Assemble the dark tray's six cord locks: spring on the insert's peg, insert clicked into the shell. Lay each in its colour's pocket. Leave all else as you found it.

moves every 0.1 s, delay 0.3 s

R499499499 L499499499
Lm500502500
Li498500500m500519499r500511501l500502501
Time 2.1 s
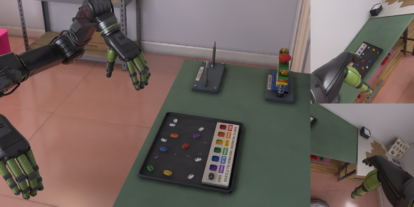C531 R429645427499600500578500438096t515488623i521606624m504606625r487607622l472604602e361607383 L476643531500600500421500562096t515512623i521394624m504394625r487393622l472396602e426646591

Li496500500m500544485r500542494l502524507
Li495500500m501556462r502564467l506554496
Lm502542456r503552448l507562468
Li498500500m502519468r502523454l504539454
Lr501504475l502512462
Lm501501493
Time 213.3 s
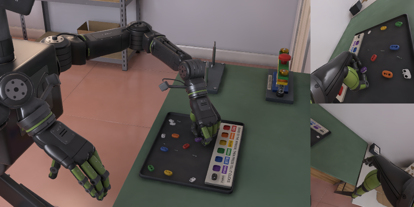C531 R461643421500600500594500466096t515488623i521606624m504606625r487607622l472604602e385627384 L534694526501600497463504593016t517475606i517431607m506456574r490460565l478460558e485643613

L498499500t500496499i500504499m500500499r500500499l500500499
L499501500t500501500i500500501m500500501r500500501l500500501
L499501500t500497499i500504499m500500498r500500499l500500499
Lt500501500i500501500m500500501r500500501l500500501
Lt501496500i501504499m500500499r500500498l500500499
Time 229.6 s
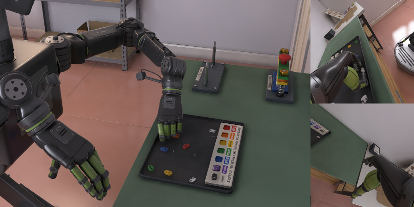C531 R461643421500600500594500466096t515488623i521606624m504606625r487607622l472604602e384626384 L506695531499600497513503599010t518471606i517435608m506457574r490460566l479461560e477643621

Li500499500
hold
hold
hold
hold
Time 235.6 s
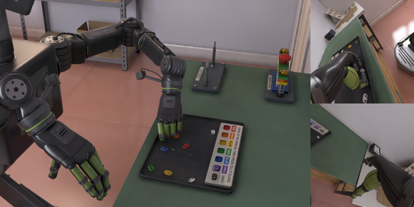C531 R461643421500600500594500466096t515488623i521606624m504606625r487607622l472604602e384626384 L506694531499600497513503599010t518471606i518435608m506457574r490460566l479461560e477643621

hold
hold
hold
hold
hold
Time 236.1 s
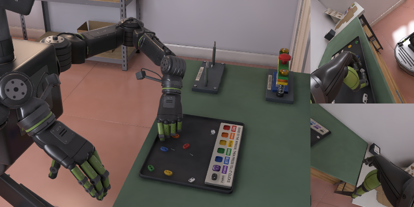C531 R461643421500600500594500466096t515488623i521606624m504606625r487607622l472604602e384626384 L506694531499600497513503599010t518471606i518435608m506457574r490460566l479461560e477643621

hold
hold
hold
hold
hold
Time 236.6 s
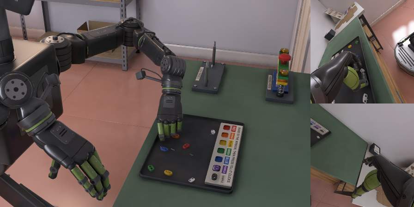C531 R461643421500600500594500466096t515488623i521606624m504606625r487607622l472604602e384626384 L506694531499600497513503599010t518471606i518435608m506457574r490460566l479461560e477643621

hold
L500499500500499500500t500501500i500499500
L502499500500494500500
L503499499499490500500
L502500499499492500500
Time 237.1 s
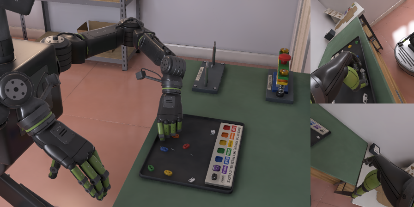C531 R461643421500600500594500466096t515488623i521606624m504606625r487607622l472604602e384626384 L506694531499600497512503599010t518471606i518435608m506457574r490460566l479461560e477643621

L500501500
hold
hold
L500500500
hold
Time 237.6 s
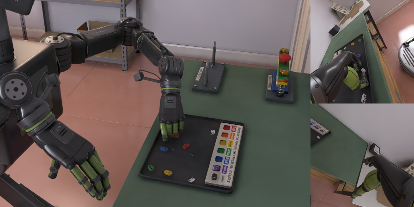C531 R461643421500600500594500466096t515488623i521606624m504606625r487607622l472604602e384626384 L507694531500600497502503600011t518472606i518434608m506457574r490460566l479461560e476643622

hold
L499499500
hold
hold
hold
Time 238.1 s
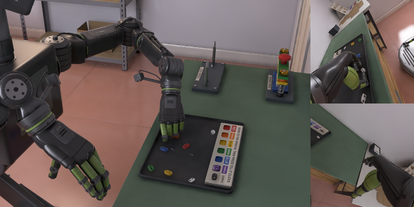C531 R461643421500600500594500466096t515488623i521606624m504606625r487607622l472604602e384626384 L507694531500600497502503600011t518472606i518434608m506457574r490460566l479461560e476643622

hold
hold
hold
hold
hold
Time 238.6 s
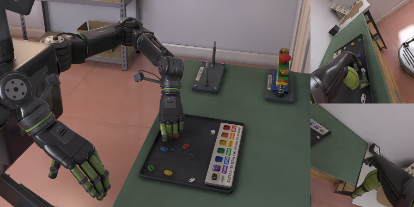C531 R461643421500600500594500466096t515488623i521606624m504606625r487607622l472604602e384626384 L507694531500600497502503600011t518472606i518434608m506457574r490460566l479461560e476643622

hold
hold
hold
hold
hold
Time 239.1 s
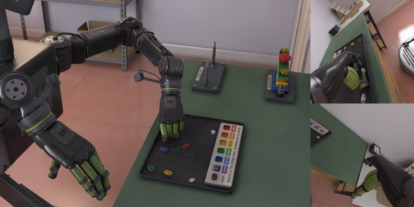C531 R461643421500600500594500466096t515488623i521606624m504606625r487607622l472604602e384626384 L507694531500600497502503600011t518472606i518434608m506457574r490460566l479461560e476643622

hold
hold
hold
hold
hold
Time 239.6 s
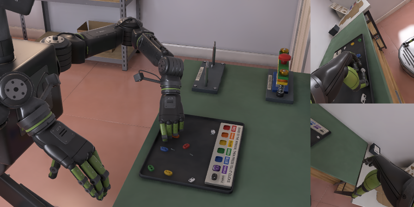C531 R461643421500600500594500466096t515488623i521606624m504606625r487607622l472604602e384626384 L507694531500600497502503600011t518472606i518434608m506457574r490460566l479461560e476643622

Lt499496500i500505500
hold
Lt500496500
Lt500497500i500505500
Lt500499500i500503500
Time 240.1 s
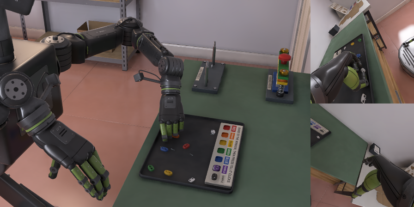C531 R461643421500600500594500466096t515488623i521606624m504606625r487607622l472604602e384626384 L507694531500600497502503600009t517470606i518436608m506457574r490460566l479461560e476643622

Lt500501499i500502499r500500499l500500499
Lt501498498i501504497m500500497r500500497l500500497
hold
Lt501495498i501505498m500500497r500500497
Lt500496498m500500497r500500497l501499498
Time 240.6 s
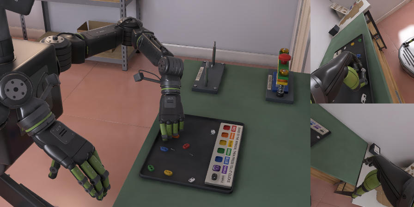C531 R461643421500600500594500466096t515488623i521606624m504606625r487607622l472604602e384626384 L507694531500600497502503600006t517469606i518440608m506457574r490460566l479460559e476643622

Lm500500497l501499498
Lm500500497r500500497l501499498
Lm500500497r500500497l500500498
hold
Lt499496498m500500497r500499497l500500498
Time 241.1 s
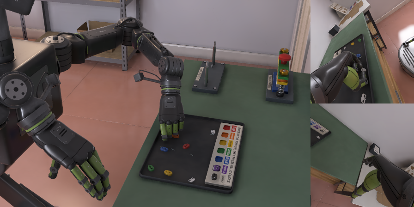C531 R461643421500600500594500466096t515488623i521606624m504606625r487607622l472604602e384626384 L507694531500600497502503600005t518468606i518439608m507456569r490460561l479460555e476643622

hold
hold
Li501506497m500499498r500499499l500499498
hold
hold
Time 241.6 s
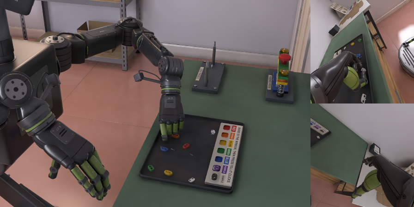C531 R461643421500600500594500466096t515488623i521606624m504606625r487607622l472604602e384626384 L507694531500600497502503600005t518468606i518439608m507456565r490459557l478459552e476643622

Lr500499499
hold
hold
hold
hold
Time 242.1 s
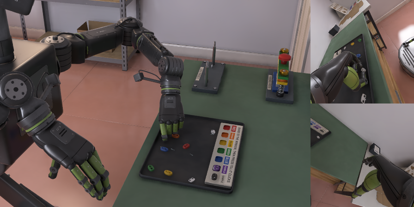C531 R461643421500600500594500466096t515488623i521606624m504606625r487607622l472604602e384626384 L507694531500600497502503600006t518468606i518439608m507455563r490458556l478458551e476643622

hold
hold
hold
hold
hold
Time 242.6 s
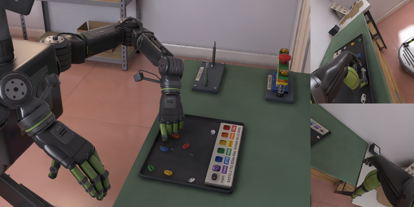C531 R461643421500600500594500466096t515488623i521606624m504606625r487607622l472604602e384626384 L507694531500600497502503600006t518468606i518439608m507455563r490458556l478458551e476643622

hold
hold
hold
hold
hold
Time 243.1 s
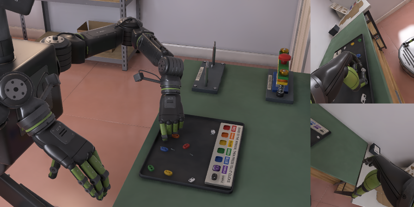C531 R461643421500600500594500466096t515488623i521606624m504606625r487607622l472604602e384626384 L507694531500600497502503600006t518468606i518439608m507455563r490458556l478458551e476643622

hold
L500499500500510500500
L500498499501520500500
L501498498500524500500
L501499499500524500500
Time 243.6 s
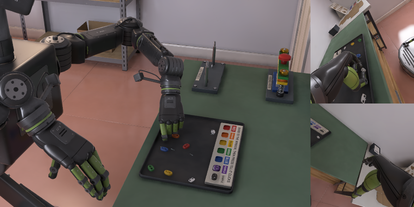C531 R461643421500600500594500466096t515488623i521606624m504606625r487607622l472604602e384626384 L507694531499600497508503600006t518468606i518439608m507455563r490458556l478458551e477643622

L500500499500525500500
L500500499500523499500e513500484
L500500499500514500500
L500499500500505500500
Lt500497499i500503499r499499500
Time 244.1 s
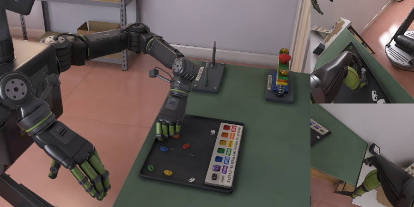C531 R461643421500600500594500466096t515488623i521606624m504606625r487607622l472604602e384626384 L507694530498600497550503586006t518468606i518439608m507455563r490458556l478458551e484645613

Li500502500
Lt500498502i500502503m500501511r500502510l501503509
Lt500498502i500502502
Lt500497502i500503502
Lt500496501i500502500
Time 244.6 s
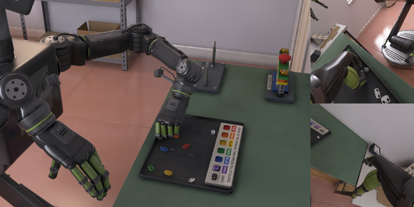C531 R461643421500600500594500466096t515488623i521606624m504606625r487607622l472604602e384626384 L508694530498600497554504584000t517463605i519447607m507457568r490459561l479461555e485645612

L499497500t500496500
L499495500t500499499i500502499
L500492500t501498498i501504498m500500498r500500498l500499498
L500491501500499500500i501503498l500500498
L498494502500495500500t500502499i500498499m500500499r500500499l500500499
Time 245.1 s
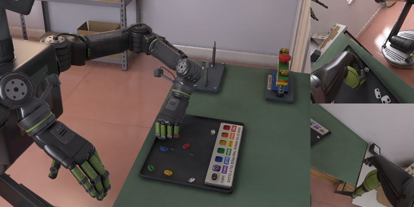C531 R461643421500600500594500466096t515488623i521606624m504606625r487607622l472604602e384626384 L507693530498600497554503584000t517460607i519448609m507457574r490460566l479461560e485644612

L496498503500489500500t500508500i499490500m500500501r500500501l500500501
L495500504500482500500t500511500i498487500m500500502r500500502
L495500505500479500500t500509501
L496501504500483500500
L497501503500489500500
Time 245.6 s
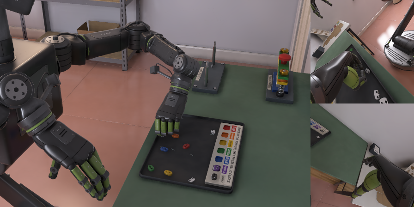C531 R461643421500600500594500466096t515488623i521606624m504606625r487607622l472604602e384626384 L507691531499600497540503592003t518466606i519440608m507457573r490460565l478461559e482643617

L498500501500494500500
hold
hold
L500501501
L500502501
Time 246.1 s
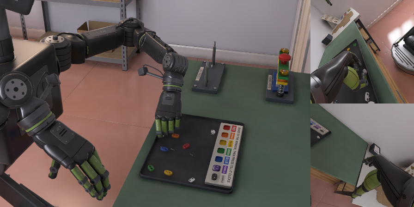C531 R461643421500600500594500466096t515488623i521606624m504606625r487607622l472604602e384626384 L505692532499600497522503598010t517471607i518435608m507457574r490460566l478461559e478643621

L500504501
L500504501
L500504500
L500502500
L499501500
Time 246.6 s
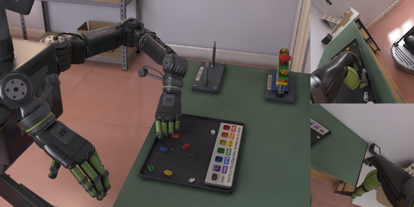C531 R461643421500600500594500466096t515488623i521606624m504606625r487607622l472604602e384626384 L505693533499600497522503598010t517471607i518435608m507457574r490460566l478461559e477644621

hold
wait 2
L500499499
L500499497
L500499497
L499499497
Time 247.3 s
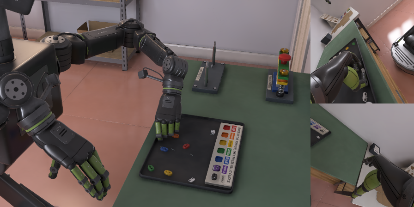C531 R461643421500600500594500466096t515488623i521606624m504606625r487607622l472604602e384626384 L505694532499600497522503598010t517471607i518435608m507457574r490460566l478461559e477644621

L499499497
L500499497
L500499497
L500499497
hold
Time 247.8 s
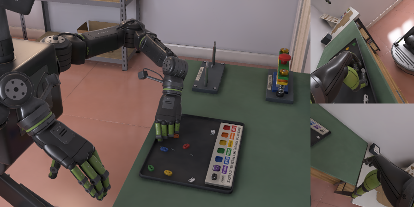C531 R461643421500600500594500466096t515488623i521606624m504606625r487607622l472604602e384626384 L505694531499600497522503598010t517471607i518435608m507457574r490460566l478461559e479644620

hold
hold
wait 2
L499499501500503500500t500498499i500502499
L498499502500506500500t500495498i500504498m500500498r500500498l501500498
L498499502t500498499i500501499m499500500r500501500l501500500
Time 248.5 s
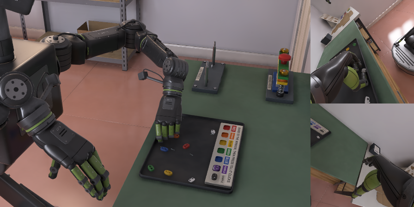C531 R461643421500600500594500466096t515488623i521606624m504606625r487607622l472604602e384626384 L506694530499600497522503598010t517471607i518435608m507457574r490460566l478461559e479644619

Lt500497499i500502499m500500499r500500498l500500499
Lt500497499i500503499m500500497r500500497l500500498
L499500500l501500497
Lt500503501i500499501m500500502r500500502l500500502
Li499497502m500500502r500500502l500500502
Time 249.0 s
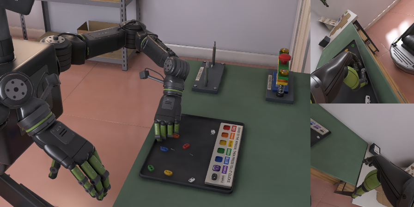C531 R461643421500600500594500466096t515488623i521606624m504606625r487607622l472604602e384626384 L505694531499600497527503596005t517467605i518438606m506457573r490460565l479461558e479644619

Lm500500502l500500503
Lt500501501m500500502r500500501
Lt500496500i500505500
Li501505500r500500501
Lt500496500i501505500
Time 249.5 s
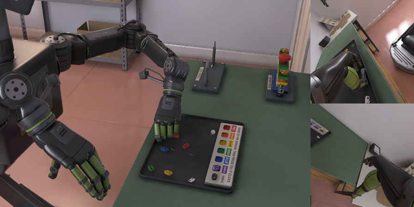C531 R461643421500600500594500466096t515488623i521606624m504606625r487607622l472604602e384626384 L505694530499600497527503596007t517469606i518437608m507457573r490460565l479461559e479644619

Lt500497500i501505500
Lt500502500i500501500
Lt500501499i500502499m500500498r500500499l500500499
Lt500500498m500500497r500500497l500500498
Lt500498499i500503499m500500497l500500497
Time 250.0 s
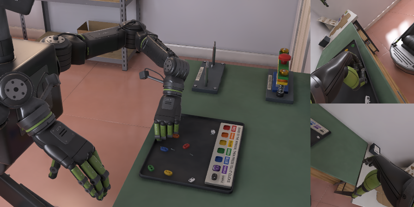C531 R461643421500600500594500466096t515488623i521606624m504606625r487607622l472604602e384626384 L505694530499600497527503596001t517466607i519442609m507457574r490460566l479461559e479644619

Lm500500497r500500497
Lm500500497r500499498l500499498
hold
L499499501r500499499l500499499
L499498501
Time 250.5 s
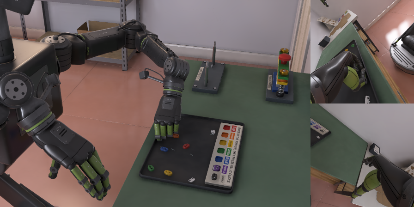C531 R461643421500600500594500466096t515488623i521606624m504606625r487607622l472604602e384626384 L505694530499600497527503596001t517466606i518443608m507457570r490460562l479461556e479644619

L500496500
L500492500
L500489500500499500500t500498499i500503499m500499499e500492501
L505490499500493500500e498493503
L510492497500484500500e498497502
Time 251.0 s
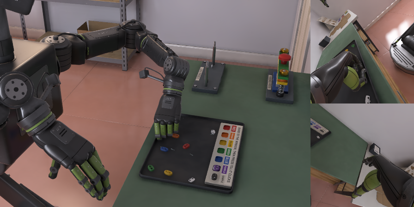C531 R461643421500600500594500466096t515488623i521606624m504606625r487607622l472604602e384626384 L505693531499600497527503596000t517466606i519444608m507457569r490459561l478460555e479644619

L516492495500475500500e498496502
L520491494500469500500e498492503
L522491493499466500500
L522493493500465500500
L522496493500465500500
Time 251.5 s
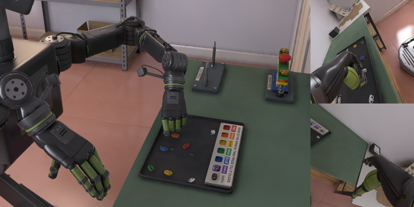C531 R461643421500600500594500466096t515488623i521606624m504606625r487607622l472604602e384626384 L513688528500600497486503599001t517466606i519444608m507456568r490459561l478460555e478640620

L522498493500465499500
L522501493500465499500
L522503493500465500500
L522506493500465500500
L522508493500465500500e519501474
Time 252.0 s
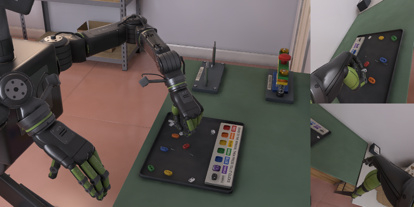C531 R461643421500600500594500466096t515488623i521606624m504606625r487607622l472604602e384626384 L524687525502600498434503575001t517466606i519444608m507456568r490459561l478460555e482639616

L518507494500471499500e517500475
L513505496500479499500
L506502498500489500500
L501500500500496500500
hold
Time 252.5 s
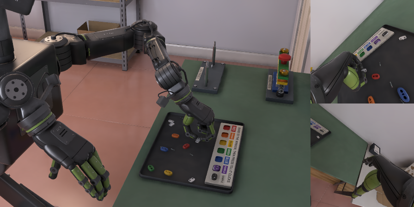C531 R461643420500600500594500466096t515488623i521606624m504606625r487607622l472604602e384626384 L534691521502600499404502529001t517466606i519444608m507456568r490459561l478460555e491639604

hold
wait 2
L500502500
L500505500
L499505501
L499504501
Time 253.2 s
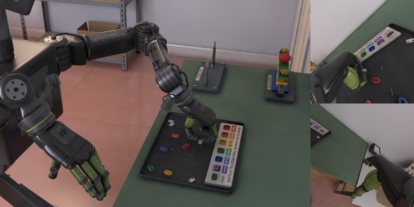C531 R461643421500600500594500466096t515488623i521606624m504606625r487607622l472604602e384626384 L535691521502600499403502525001t517466606i519444608m507456568r490459561l478460555e491640603

L500503501
L500502500
L499501500
hold
Lt500497500
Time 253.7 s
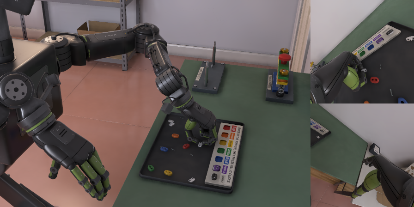C531 R461643421500600500594500466096t515488623i521606624m504606625r487607622l472604602e384626384 L535694521502600499403502525000t517466606i519444608m507456568r490459561l478460555e491641602

hold
Lt500498500
Lt500500499i500501499
Lt500502499i500499500
Lt500504499i499497500
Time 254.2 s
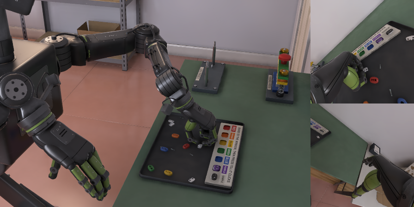C531 R461643421500600500594500466096t515488623i521606624m504606625r487607622l472604602e384626384 L535694521502600499403502525000t517465607i519445608m507456568r490459561l478460555e491641602

Lt500504500i499496500
Lt500501501i499494500m500500502r500500502l500500502
Lr500501503
Lm500499503
Lm499500504r500500502l500500501
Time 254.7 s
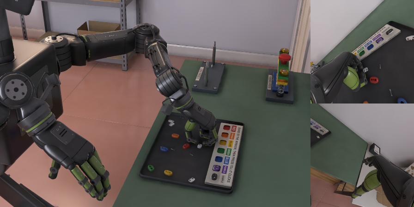C531 R461643421500600500594500466096t515488623i521606624m504606625r487607622l472604602e384626384 L535694521502600499403502525005t517469606i518442608m507456568r490459561l478460555e491641602

Lm499501504r500500502l500500501
hold
Ll501501502
L500498501m500500501
L500496501
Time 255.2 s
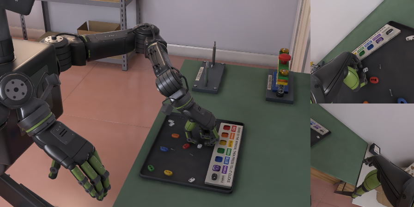C531 R461643421500600500594500466096t515488623i521606624m504606625r487607622l472604602e384626384 L535694521502600499403502525005t517468607i518438608m506457573r490460565l478460558e491641602

L499492501
L499490500t500504500i499497500
L500492500500505500500
L500496500499513500500i500498500
L500498500499521500500
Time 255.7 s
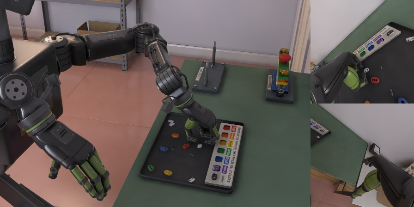C531 R461643421500600500594500466096t515488623i521606624m504606625r487607622l472604602e384626384 L535692521502600499403502525006t517468607i518437608m506457574r490460566l479461560e491640603

L499498500500528500500
L500498500500532499500e493497512
L500498500500532499500
L500498500500531499500
L500498499500532500500
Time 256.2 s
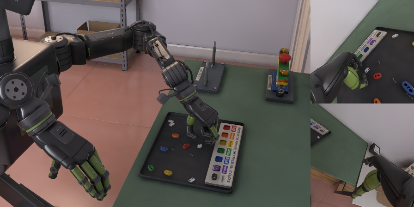C531 R461643421500600500594500466096t515488623i521606624m504606625r487607622l472604602e384626384 L535691520502600498422503563010t517471607i518435608m506457574r490460566l479461560e488640608

L501499499500532500500
L500500499500532500500
L499501499500533500500
L499500499500533499500
L500501499500532499500
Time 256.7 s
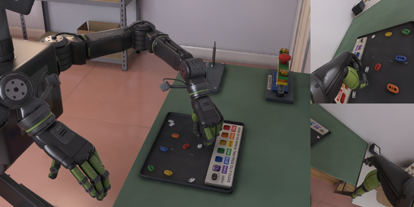C531 R461643421500600500594500466096t515488623i521606624m504606625r487607622l472604602e384626384 L535690520500600497470503595011t517471607i518435608m506457574r490460566l479461560e489642607

L500501499500531500500
L499500499500525500500e510501479
L499500499500517500500
L499499500500509499500
hold
